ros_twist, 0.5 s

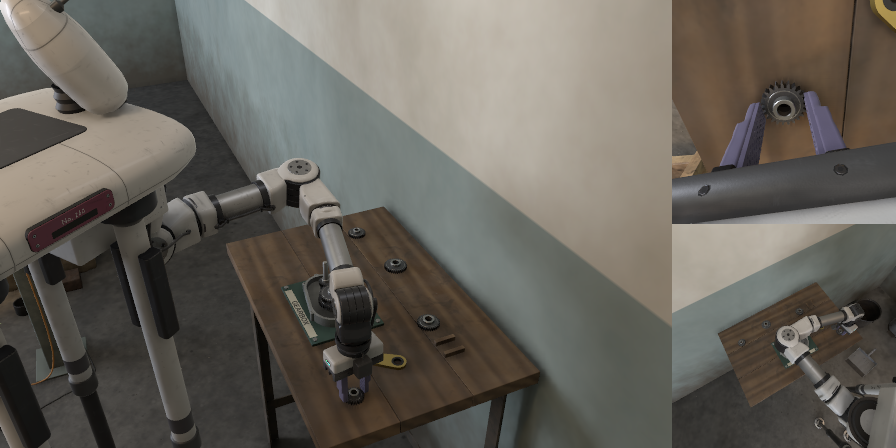R 340 -424 22, 1 1 -100, 88 -48 0, 38. Base. Camera -413 -872 976, 71 45 -53, 52 -85 -3

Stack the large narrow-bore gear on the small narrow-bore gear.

twist: {linear: {x: 0.000, y: 0.000, z: 0.000}, angular: {x: 0.00, y: 0.00, z: 0.00}}
gripper: {position: 0.000}
cmd_vel: {linear: {x: 0.000, y: 0.000}, angular: {z: 0.000}}
